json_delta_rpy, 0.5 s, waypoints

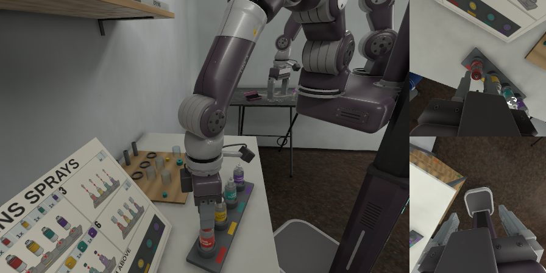R 348 -28 1019, 0 0 -100, 0 -100 0, 94. L 34 637 939, 0 1 -100, 87 -49 0, 32. Base. Camera -230 824 1284, 73 -53 -44, -60 -80 -3

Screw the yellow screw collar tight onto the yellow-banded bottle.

{"right": {"position": {"x": 0.3, "y": -0.8, "z": -0.3}, "rotation": {"roll": 0.1, "pitch": 0.0, "yaw": 0.0}}, "left": {"position": {"x": 88.0, "y": -49.5, "z": 8.7}, "rotation": {"roll": 0.0, "pitch": -0.2, "yaw": -5.3}}, "base": {"forward": 0.0, "left": 0.1, "turn_left": 0.0}}
